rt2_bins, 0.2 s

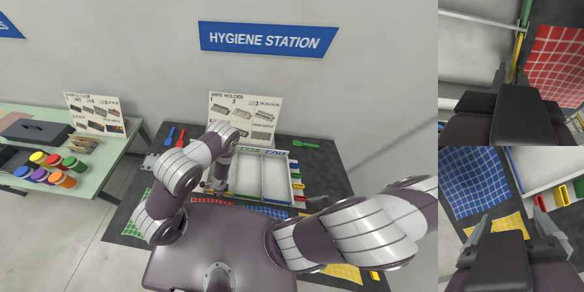R 229 -397 134, 9 42 -90, 98 -21 0, 92. L 281 50 29, -1 1 -100, -100 0 1, 25. Base. Camera 14 9 873, 57 9 -82, 16 -99 0

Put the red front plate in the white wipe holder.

0 128 128 128 128 128 128 7 128 129 145 128 128 128 188 128 128 128
